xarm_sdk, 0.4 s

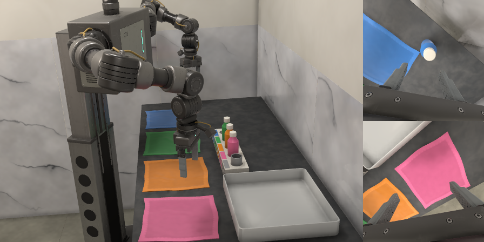R 460 -347 183, 0 0 -100, 0 -100 0, 110. L 158 619 168, 0 0 -100, 70 71 0, 68. Base. Camera 879 -1537 855, -32 87 -38, 94 32 -5
right.set_servo_cartesian([460.5, -347.2, 183.4, 180.0, 0.1, 0.0])
right.set_gripper_position(850)
left.set_servo_cartesian([158.0, 618.6, 167.9, -179.9, 0.0, 135.6])
left.set_gripper_position(523)
base.move(0.0, 0.0, 0.0)

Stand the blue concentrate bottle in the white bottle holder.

right.set_servo_cartesian([460.5, -347.1, 183.6, 180.0, 0.1, 0.0])
left.set_servo_cartesian([137.0, 651.1, 166.7, -179.8, 0.1, 137.1])
